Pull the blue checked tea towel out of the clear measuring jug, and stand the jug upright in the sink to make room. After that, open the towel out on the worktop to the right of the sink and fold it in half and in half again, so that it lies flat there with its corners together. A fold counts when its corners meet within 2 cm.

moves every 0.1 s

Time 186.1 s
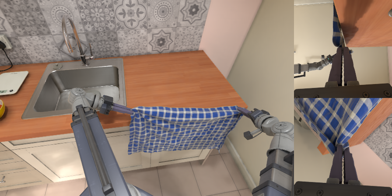C546 R614647373495552585439430539003e604615299 L484645367588548508488506599003e441615340

hold
hold
hold
R501499500500502504500
R501499501500505509500
R501499501500508514500
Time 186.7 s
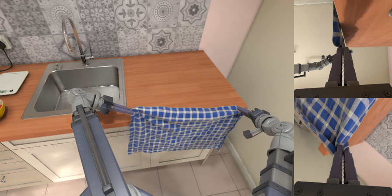C546 R615647374495552585445427541003e604615300 L484645367588548508488506599003e441615340

R501499501499510516500
R502499500499511517500
R502499500499511518500
R502499501499511518500
R502500501499510518500
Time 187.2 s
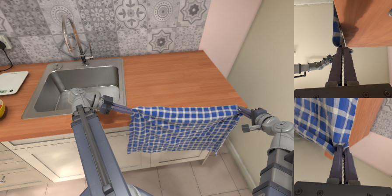C546 R615647374495552585481415550003e604615300 L484645367588548508488506599003e441615340

R502500501499510517500
R502499501499511518500
R501499501499511518500
R501499500499511518500
R502499500499510517500
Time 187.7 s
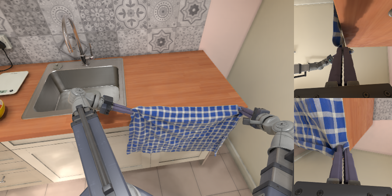C546 R616647375495552585517416552003e605615301 L484645367588548508488506599003e441615340

R503499501499511517500
R503499501499511518500
R502499501499511518500
R502499501499510518500
R502499501499510518500
